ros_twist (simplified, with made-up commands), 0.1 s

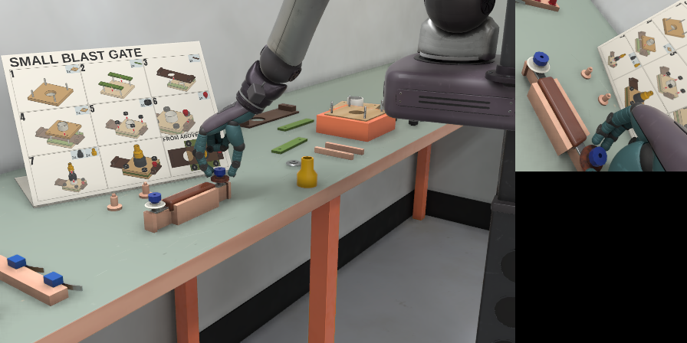R 445 186 64, 0 0 -100, 96 29 0, 29, tips 15 25 124, 24 69 125, 7 69 125, -10 40 66, -21 39 60. Base. Camera -133 1173 448, 43 -84 -32, -89 -45 0

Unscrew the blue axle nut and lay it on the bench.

twist: {linear: {x: 0.007, y: -0.009, z: 0.004}, angular: {x: 0.00, y: 0.02, z: 0.06}}
gripper: {position: 0.019}
thumb: {thumb_x: 0.000, thumb_y: 0.000, thumb_z: 0.000}
index: {index_x: 0.000, index_y: 0.000, index_z: 0.000}
middle: {middle_x: 0.000, middle_y: 0.000, middle_z: 0.000}
ring: {ring_x: 0.000, ring_y: 0.000, ring_z: 0.000}
little: {little_x: 0.000, little_y: 0.000, little_z: 0.000}
cmd_vel: {linear: {x: 0.000, y: 0.000}, angular: {z: 0.00}}
